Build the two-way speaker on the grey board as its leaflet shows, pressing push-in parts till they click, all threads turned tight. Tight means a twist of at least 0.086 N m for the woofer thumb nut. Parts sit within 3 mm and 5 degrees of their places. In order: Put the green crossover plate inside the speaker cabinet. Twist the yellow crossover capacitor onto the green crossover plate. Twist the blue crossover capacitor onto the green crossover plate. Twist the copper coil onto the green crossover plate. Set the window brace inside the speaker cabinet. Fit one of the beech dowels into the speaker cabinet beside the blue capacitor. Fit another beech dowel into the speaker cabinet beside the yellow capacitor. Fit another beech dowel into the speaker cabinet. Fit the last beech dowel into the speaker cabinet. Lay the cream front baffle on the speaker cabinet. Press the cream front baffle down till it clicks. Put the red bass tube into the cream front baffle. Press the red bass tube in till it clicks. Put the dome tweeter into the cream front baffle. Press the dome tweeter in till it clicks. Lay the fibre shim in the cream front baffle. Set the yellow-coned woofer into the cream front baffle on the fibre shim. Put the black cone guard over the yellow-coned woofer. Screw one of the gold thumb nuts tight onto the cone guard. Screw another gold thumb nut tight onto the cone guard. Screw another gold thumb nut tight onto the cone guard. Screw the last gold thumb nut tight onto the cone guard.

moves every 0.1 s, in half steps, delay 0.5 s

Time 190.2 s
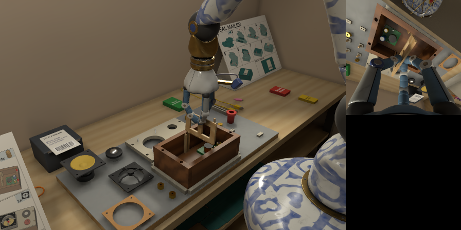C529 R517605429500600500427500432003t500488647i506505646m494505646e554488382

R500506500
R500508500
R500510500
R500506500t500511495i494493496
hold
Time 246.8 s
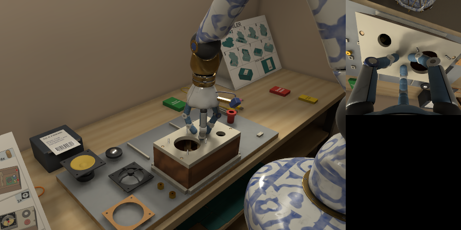C529 R518616431500600500412500452024t500480646i517510646m483510646e547492386

R498496499i490494494m511493494
R498466499t500491504i510506505m490506505
R504444507500502502500i513508506m488508506
R520456532500508502500i511507506
R534482562500514500500t500495501i506504502m494504502
R544502580498516500500i503502501m497502501
R547514581500518500500t500497500i503502500m497502501
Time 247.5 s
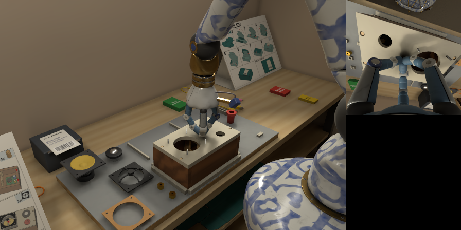C529 R518614431501600500412500452003t500489643i508504641m492504641e549491385

R547518583500518500500t500498500
R547520583500518500500t500498500i502501500m497501500
R548520585502520500500
R547518583502518500500t500498500i502501500m498501500e494534551
R549518583502518500500
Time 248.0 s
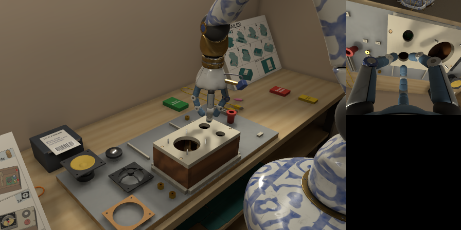C529 R528609447500600500407499463029t500477646i520511646m481511646e552493391

R547518581502518500500t500497500i503502500m498501500
R547516581502520500500t500498500i502501500m498501500
R546520577502518500500t500498500i502501500m498501500
R533530560502514500500
R522540538502508500500
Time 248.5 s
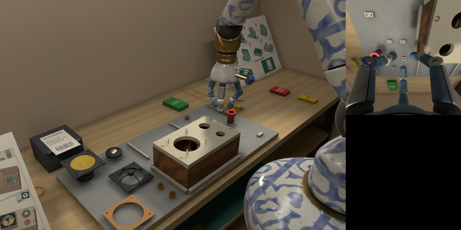C529 R541615470500600499402500480035t500474646i522513646m478513647e551502407

R510538516
R503528503
R500516500
hold
hold
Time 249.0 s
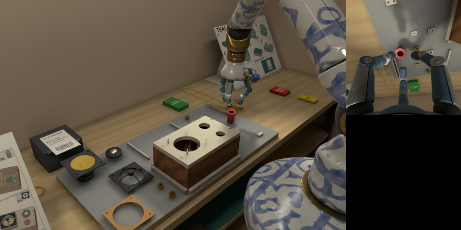C529 R551622487500600499400500494041t500472646i524514646m476514647e553514421

hold
hold
R500508498
R500518498
R500522500500502502500
R500520500
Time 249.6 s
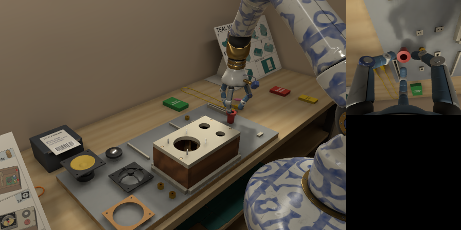C529 R551626488500600500400500494041t500472646i525514646m476514647e553516422

R500512500500500500500
hold
hold
Rt500502500i498499500m503499500
Rt500505500i496498500m504498500
